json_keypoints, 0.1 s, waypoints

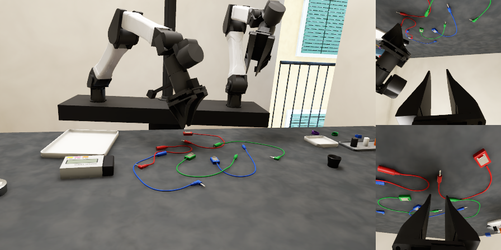R 460 63 883, 26 38 -89, -74 67 7, 25. L 384 272 1042, 74 -38 -56, 34 92 -17, 27. Camera 1258 19 1109, -96 6 -28, 5 100 5
{"right": {"points": [429.0, 17.2, 989.3, 476.5, 47.7, 881.1, 443.2, 77.8, 884.3]}, "left": {"points": [294.7, 317.1, 1108.6, 391.7, 293.8, 1037.9, 375.6, 250.2, 1045.9]}}

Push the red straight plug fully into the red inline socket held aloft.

{"right": {"points": [438.7, 16.0, 975.7, 484.6, 45.9, 866.6, 451.5, 76.2, 870.3]}, "left": {"points": [294.0, 317.5, 1108.4, 391.1, 293.8, 1037.8, 375.0, 250.2, 1046.1]}}
